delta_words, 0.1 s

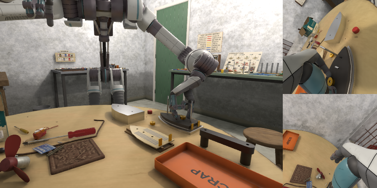R -309 -132 563, 0 100 0, 25 0 -97, 119, tips 21 -14 152, 30 130 154, 6 130 155. L 180 239 684, 4 94 -34, 100 -1 10, 16, tips 21 -32 153, 23 -84 154, 9 -54 92. Base. Camera 291, 0 21 98, 100 0 0

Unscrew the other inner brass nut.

R right 0 tipaway 0 L up 1 near 1 cw 25 close 7t500493500i501506500m500500500 B500500500
